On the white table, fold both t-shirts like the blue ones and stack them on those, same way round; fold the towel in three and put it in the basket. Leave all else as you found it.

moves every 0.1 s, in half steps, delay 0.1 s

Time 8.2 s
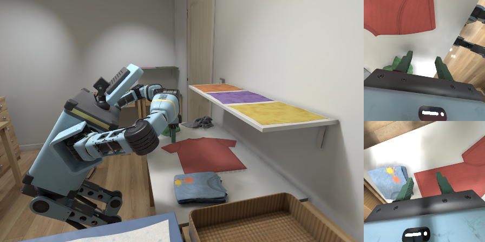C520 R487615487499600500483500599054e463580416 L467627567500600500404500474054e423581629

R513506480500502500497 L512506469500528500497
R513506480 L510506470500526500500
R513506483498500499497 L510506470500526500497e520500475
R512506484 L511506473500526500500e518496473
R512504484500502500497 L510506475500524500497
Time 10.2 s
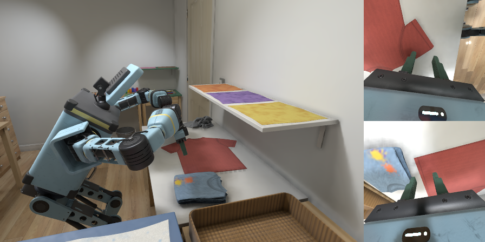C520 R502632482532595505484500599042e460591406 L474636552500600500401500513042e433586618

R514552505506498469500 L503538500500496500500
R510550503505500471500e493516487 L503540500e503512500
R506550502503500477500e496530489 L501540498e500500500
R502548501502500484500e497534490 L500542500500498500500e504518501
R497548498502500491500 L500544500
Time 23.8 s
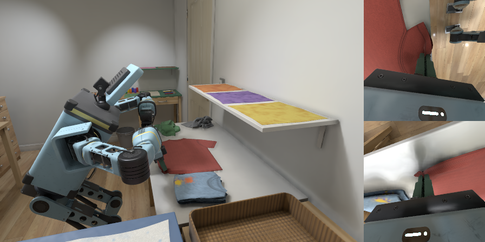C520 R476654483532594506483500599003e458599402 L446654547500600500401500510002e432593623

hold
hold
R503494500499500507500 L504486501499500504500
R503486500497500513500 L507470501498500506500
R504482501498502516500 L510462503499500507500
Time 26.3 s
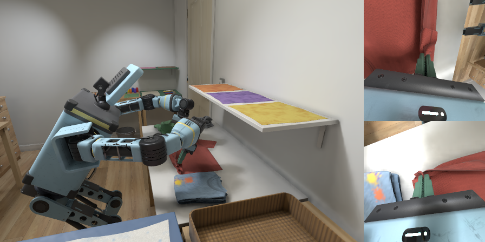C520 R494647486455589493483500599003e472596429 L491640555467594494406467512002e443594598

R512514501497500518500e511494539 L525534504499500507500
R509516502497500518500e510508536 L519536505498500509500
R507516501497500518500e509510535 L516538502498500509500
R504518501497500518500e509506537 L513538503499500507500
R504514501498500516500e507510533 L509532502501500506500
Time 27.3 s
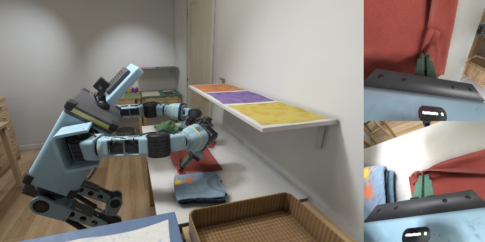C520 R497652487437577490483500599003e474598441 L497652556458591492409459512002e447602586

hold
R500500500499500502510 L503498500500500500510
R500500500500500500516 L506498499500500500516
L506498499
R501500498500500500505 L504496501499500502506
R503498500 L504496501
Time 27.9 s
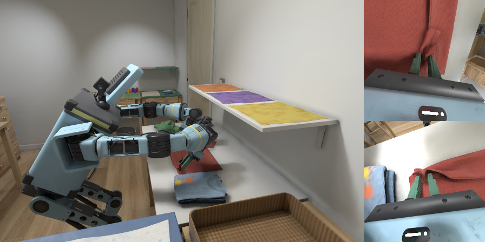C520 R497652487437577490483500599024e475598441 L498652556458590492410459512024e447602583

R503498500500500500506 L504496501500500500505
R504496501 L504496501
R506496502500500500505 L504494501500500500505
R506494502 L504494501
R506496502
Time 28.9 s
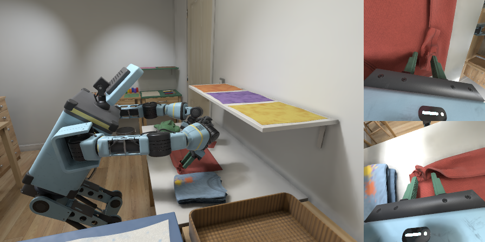C520 R499651487437577489483500599035e475598444 L499650556458590492410459512034e447601578

R506492502502500491500 L502494501503494492500
R513482503502500481500 L502486501505488484500
R518476503504500475500 L503480502506486479500
R518474503506500472500 L504478501507484478500
R520474503506500469500 L506478499508484476500
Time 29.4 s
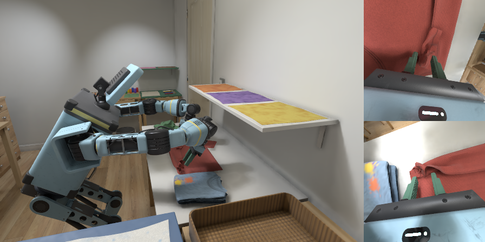C520 R502646488451587492483500599035e473593439 L500646557472596494404472501034e445597593

R522472504504500468500 L503476500507484475500
R522472504505500471500 L503478502507482475500
R520472503504500472500e487468477 L506478502508484476500e487470533
R518476503505498474500 L504480501508486481500e487468520
R516478502504500478500 L504482501506488482500e489476517
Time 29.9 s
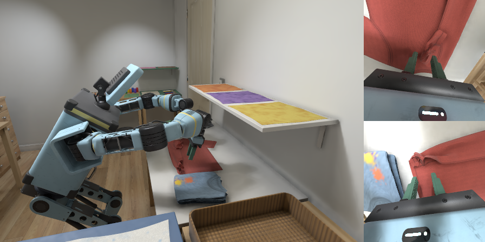C520 R508639489477597496482500598035e470585432 L501640557495600499401495484034e441589603

R510488503503500487500 L502490501503492490500
R504496501
L500500500500500500500
L501500498
R497500500 L501498498500500500500
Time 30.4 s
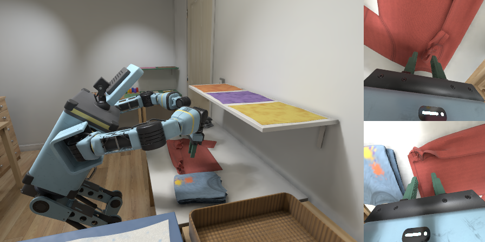C520 R509637489483598497482500598035e470583431 L502639557500600500402500481034e440588604

R491500498 L497500498498492499500
R484500495500500497500 L494500495498482496500
R481500492 L492500494496478495500
R479502494500500497500 L492500494496478495500
R479502494502500497500 L494500495495476494500
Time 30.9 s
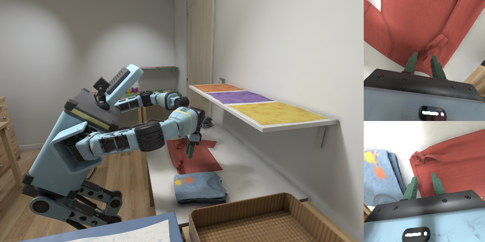C520 R505638488485599497482500598035e468583427 L500639556504600498406503466034e439587607

R479500494502500497500 L493500492496474492500
R481500492500502497500 L493500492498474493500
R479500494500500497500 L492500494496474495500
R479502494501500496500 L494502495495472494500
R479502494 L495502494493472492500e492494514
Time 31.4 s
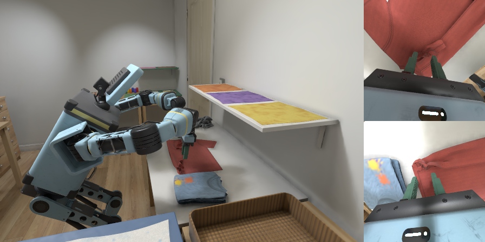C520 R499638486489599498483500598035e466583421 L499639554511599497418507443034e437587611

R481502492500500497500 L492502494495472494500e490488513
R482502494501500496500 L492500494495470494500
R484504495 L495502494496470492500
R484504495500500497500 L495502496496470492500
R485504496501500496500 L495502496495470494500
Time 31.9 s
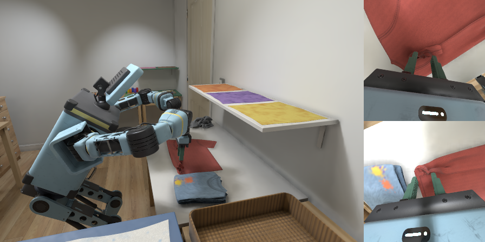C520 R495639484492600498483500598035e464583416 L497639552520598497438510422034e436585613

R487502497501500496500e491492488 L495502496495470494500
R488502496501500496500 L495502496496470492500
R489504494 L494502498495470491500
R491506495500500497500 L496504499493470492500
R493506499501500496500 L497504498495470494500
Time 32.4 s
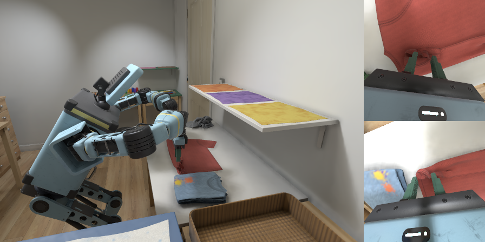C520 R491640483496600499482500598035e462582413 L496640552528596499464509407034e434584615

R496506499 L498504499495470494500e497492500
R497506498501500496500 L498502499495472494500
R498506499 L497504500496472492500
R497508500500500497500 L497506500496474492500
R500516500 L499512502495478494500
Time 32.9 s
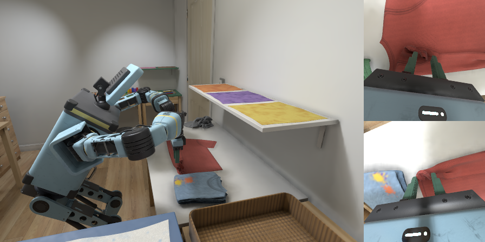C520 R490642483499600500483500598035e461583412 L495641552534594503491506401034e434583615

R500522500 L500520500495482494500
R500534500 L500532500495484491500e502508501
R500542500 L500542500495486491500
R500544500 L500544500496486492500
R500540500 L500542500495488494500
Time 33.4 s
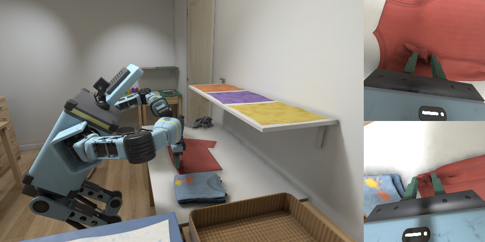C520 R490651483499600499483500598035e462587412 L495650552541591505507502400034e435587616

R500524500 L498524499
R500508500 L499510502498498499500
R500500500501500498500 L500500500
hold
hold
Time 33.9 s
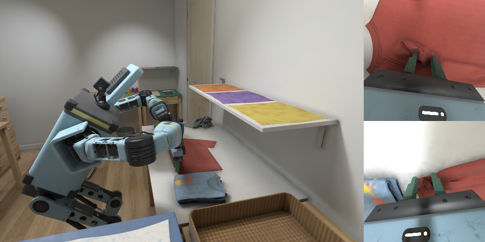C520 R490654483500600500482500598035e463588411 L495653552542591504510500401034e435589616

hold
R500500500500500500493 L500500500500500500493
hold
R503500500 L502500501
hold
hold
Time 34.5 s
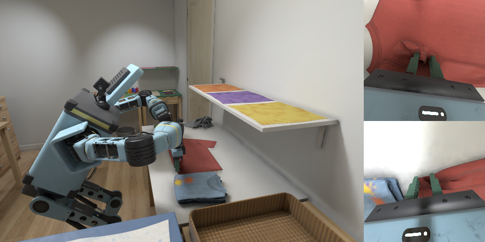C520 R491654483500600500483500598028e463589411 L495653552542591504510500401027e435589616

R500500500500500500493 L499500502500500500493
hold
hold
hold
R500500500500500500492 L500500500500500500492
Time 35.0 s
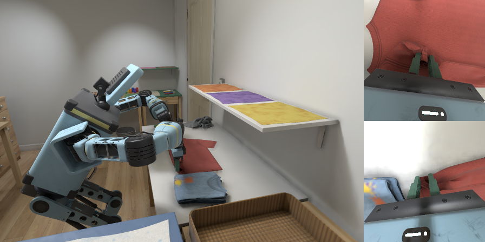C520 R491654483500600500483500598021e463589411 L495653552542591504510500401020e435589616

R502500501
R503500500500500500495 L499500502500500500495
R503500500 L500500503
hold
hold
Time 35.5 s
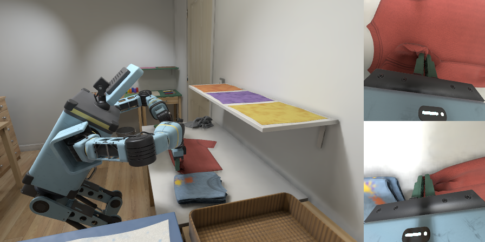C520 R491654483500600500483500598006e463589412 L495653552542591504510500401005e435589617

R500500500500500500495 L500500500500500500495
R502500501
Re499490502
hold
L499500502
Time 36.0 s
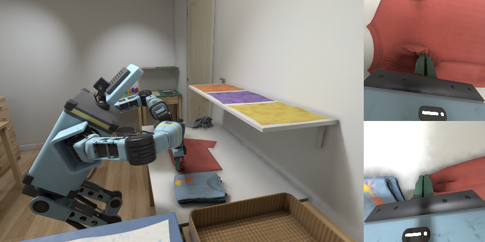C520 R492654483500600500483500598002e463587412 L495653552542591504510500401003e435589617

hold
hold
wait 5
R495486496500500497500 L500494500500500503500
R491474495501500496500 L500486500501500506500
R488468493502500494500 L501482498499500507500
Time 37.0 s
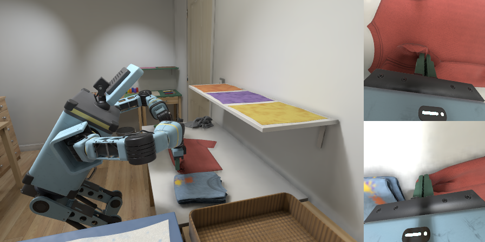C520 R491652483501600500483500598002e462586411 L495653553541591504510500401003e435588616

R485470491501500493500 L501482498499500507500
R482476491501500493500 L503482500499500507500
R479482491501500493500 L504482501499500507500
R474490488502500491500 L506482502500500510500e502488491
R468496486502500491500 L507484501500498513500e505486484
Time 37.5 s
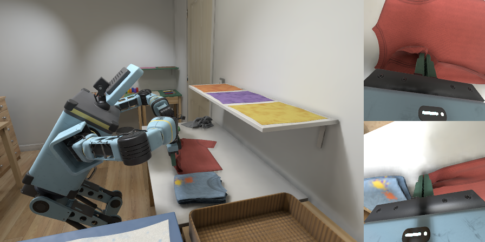C520 R486646480508600501482500598002e457584405 L495648552534594504510500401003e435586615

R462498483502500491500 L510484500499498514500
R462498483501500493500 L510484500499500514500
R474498488501500498500 L510490503499500514500
R489496494499500504500 L512496501499500514500
R511490499497500513500 L514498501499500514500
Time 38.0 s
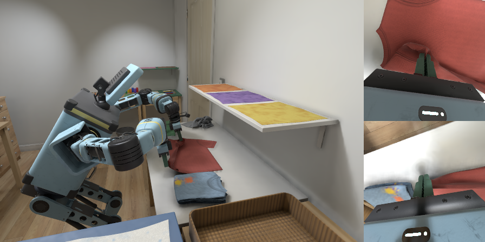C520 R477645476514599503483500598002e453585400 L498644553521598503511500401003e437586610

R528486504497500520500 L514500501500500513500
R538486504496500525500 L514502501499500512500
R543486503494500524500 L514500501499500512500
R542490505496500522500e525492540 L514500501500500513500
R536498505497500523500 L514502501500500513500
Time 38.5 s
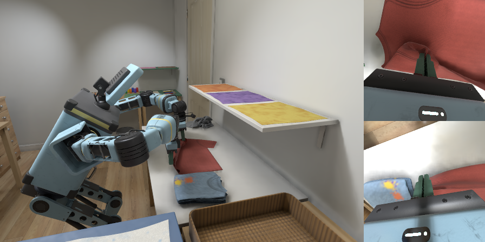C520 R486641477494600499483500598002e459583408 L502644553509600501510500401003e440588604

R538504504497500523500 L516504499499500512500
R536508503496500522500 L516506499499500512500
R533512503496500522500 L514510501499500512500
R533514503496500522500 L514510501499500512500
R529516502496500522500 L513510500499500512500
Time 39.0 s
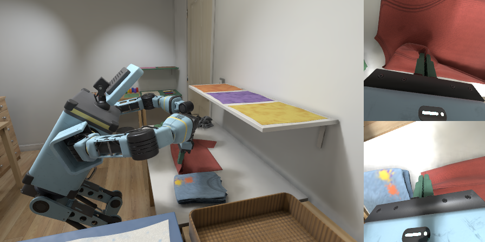C520 R496643478472596496483500599002e466586420 L506645553497600500510500401003e444592595

R524516501496500522500 L512512501499500512500
R522518502496500522500 L510512503500500510500
R519520502496500522500 L509514502500500510500
R516522502496500522500 L507516501500500510500
R514524501494500521500 L507518501500500510500
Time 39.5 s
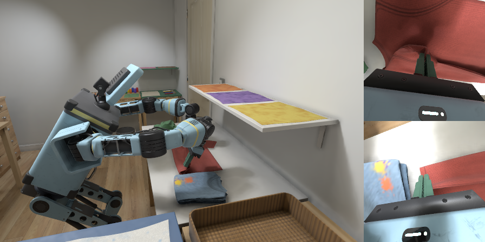C520 R502648479451587492483500599002e472593433 L509649553486599498510500401003e446596585

R512526501495498519500 L509518502501500508500
R509524502497498518500 L507516501501500508500
R504514501 L503508500
R503504500500500503500
R500500500
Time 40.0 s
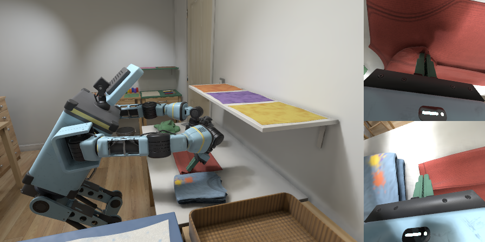C520 R505653479439579489483500598002e475599442 L510652553479598499510501401003e447600575

hold
hold
hold
hold
R500500500500500500510 L503500500500500500510
R500500500500500500517 L503500500500500500515
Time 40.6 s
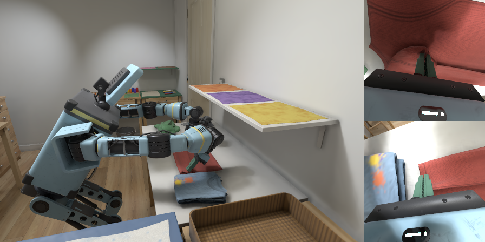C520 R505653479439579489483500598002e475599442 L510652554479598499510501401003e447600575

L503502500498500499500
R503498500500500500506 L504500501500498497505
R504498501 L504496501499498494500
R506496499500500500506 L506494499501500493506
R507494501 L504492501501500493500
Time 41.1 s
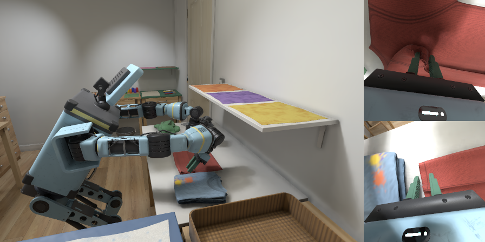C520 R505653479439579490483500599030e475599443 L511652554482598498511500401029e447599578

R509492502 L503490500501500493500
hold
L502498501
hold
hold
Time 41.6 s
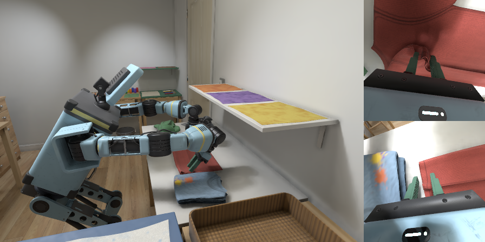C520 R506652479439579490483500598030e475599444 L512650554486599498511500401030e447598581

hold
R510494500500502490500 L504494501501504493500
R519486502502504478500e495468481 L508488503502510484500
R523478503504504475500 L509484505502512478500e492474549
R525478504504504472500 L508484503502512478500e489474547
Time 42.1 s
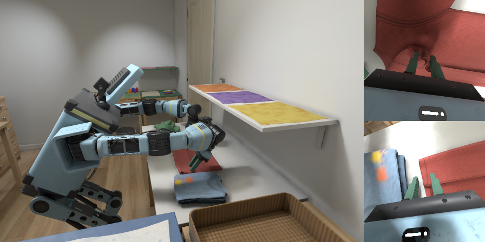C520 R509650480447585491484501599030e474594441 L513649554494600500506500400030e446594588

R528480504505506471500 L509484505502512478500e489478544
R527478501505506471500 L509484505502514478500e489480540
R524478501502504474500 L509484502502512478500
R520480503503504477500 L509486502502510481500
R513490503503502487500 L506492502
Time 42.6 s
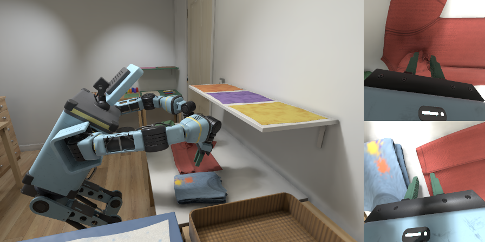C520 R516644480471595496489501599030e471587434 L516644555515599501495502400030e443589598

L502496501
L500500500500500500500
hold
hold
R498500499 L498500499 B501500500
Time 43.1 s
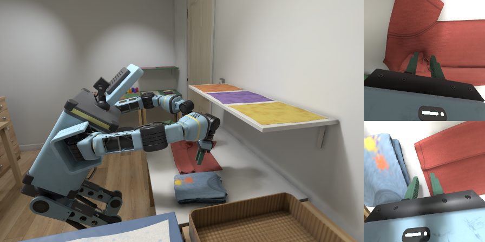C520 R517643481474597497489500599030e471587433 L516644555517598502493503400030e442589598

R494500498 L494500498 B502500500
R491500498 L491500498 B504500500
R488500499 L490500500 B506500500
R488500499 L488500499 B507500500
R484500498 L484502498 B508499500
